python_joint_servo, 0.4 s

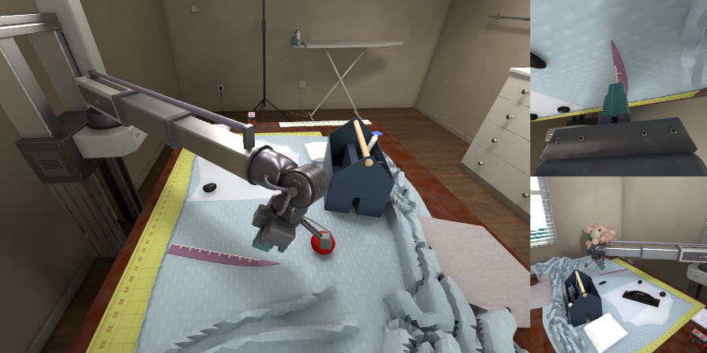R joints 43 232 232 -15 -110 143, 602 -581 829, -41 7 -91, -16 -99 0, 0. Torso joints 525. Base. Camera 587 -919 1257, 5 81 -59, 100 -7 -1
arm.servo_j([0.758, 0.232, 0.232, -0.254, -1.923, 2.498])
arm.gripper.move(0.000)
torso.move(0.525)
base.move(0.000, 0.000, 0.000)

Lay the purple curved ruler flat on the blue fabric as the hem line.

arm.servo_j([0.782, 0.217, 0.217, -0.135, -1.762, 2.500])
